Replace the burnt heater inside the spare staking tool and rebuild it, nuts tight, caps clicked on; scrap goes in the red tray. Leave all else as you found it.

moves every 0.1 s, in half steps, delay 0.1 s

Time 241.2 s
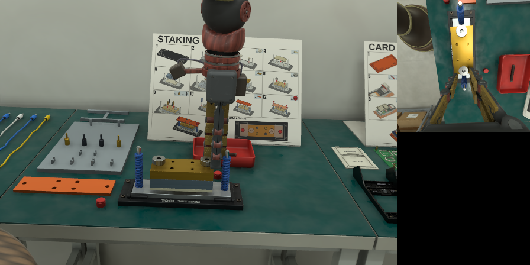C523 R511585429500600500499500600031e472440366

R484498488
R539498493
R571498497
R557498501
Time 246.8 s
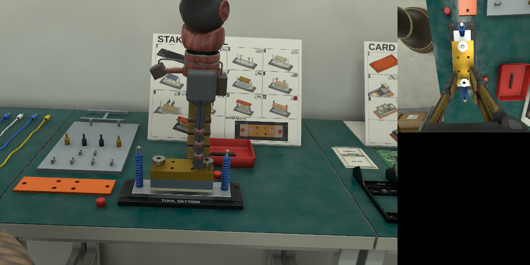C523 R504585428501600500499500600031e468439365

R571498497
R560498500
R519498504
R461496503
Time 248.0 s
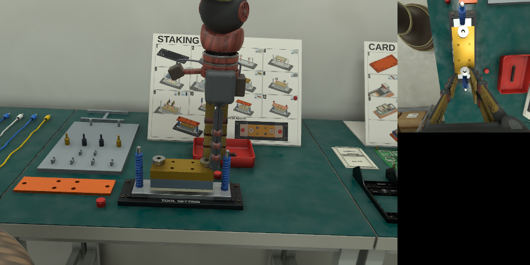C523 R514585428500600500499500600031e473441365

R427496499
R441496494
R485496489
R541496494
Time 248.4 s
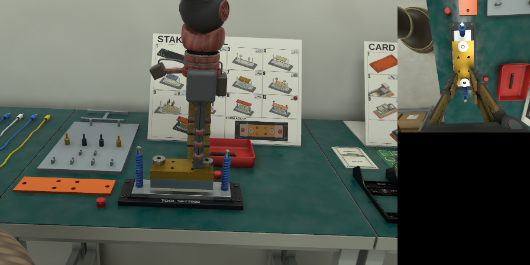C523 R504585428501600500499500600031e468439365

R571498497
R559500502
R521498503
R481496505
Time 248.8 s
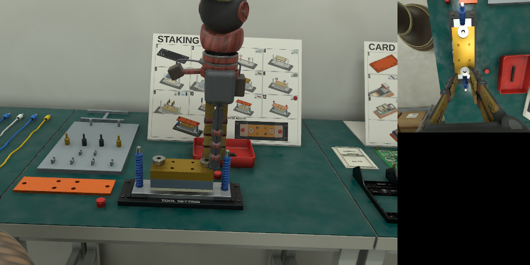C523 R514585428500600500499500600031e474441365

R461494503501494498500
R469496498501460498500
R489496496500422500500
R499498497500406500500
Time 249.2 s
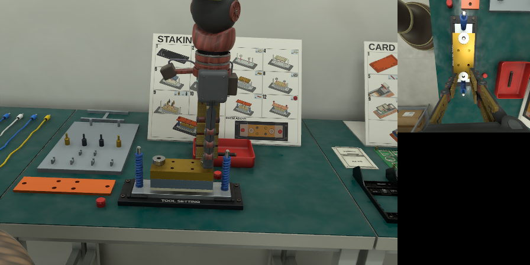C523 R509585429500600501487499599031e471440366

R503498499500402500500
R500498500500402500500
R498496499500402500500
R498496496501402498500
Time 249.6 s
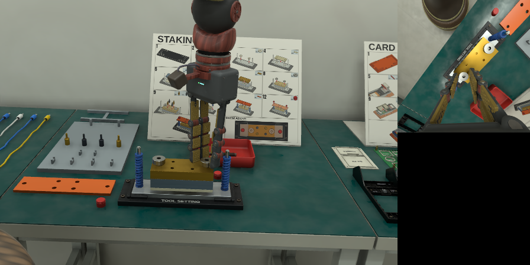C523 R509585429499600501425499566031e471440366

R499496497501402498500
R499496497500404500500
R498498499500410500500
R498498499501442498500
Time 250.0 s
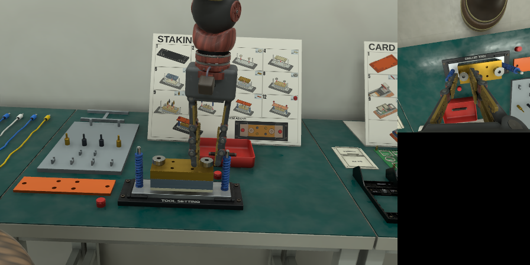C523 R509585429499600500400499500031e471440366

hold
hold
R498496499500500500500
hold
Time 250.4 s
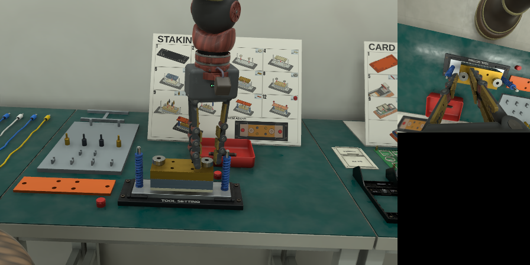C523 R509585429500600500403500475031e471440366

hold
R499496497500500500485
hold
hold
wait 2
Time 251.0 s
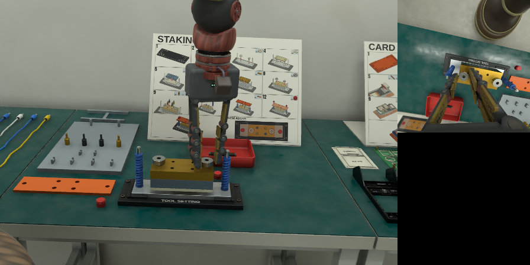C523 R509585429499600500403500474031e471440366

hold
hold
hold
R497498498500508500492
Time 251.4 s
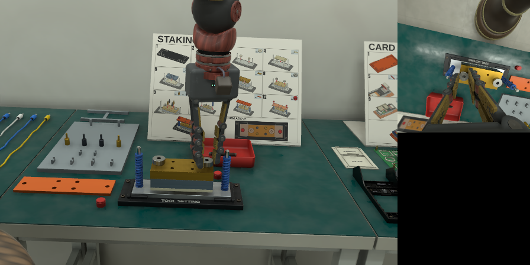C523 R509585429499600500403500474023e471440366

R497498498500546500500
R497498498500588500500
R497496501500610500500
R497496501499616502500
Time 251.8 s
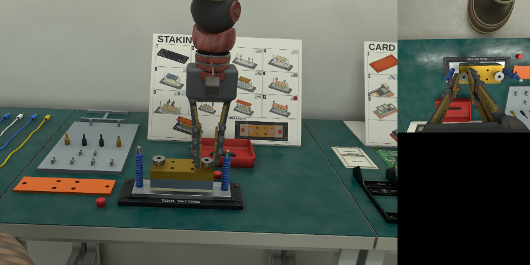C523 R509585429500600500400500506023e471440366

R499496502502616501500
R497496498502614501500
R498496499502614501500
R500496500500614500500
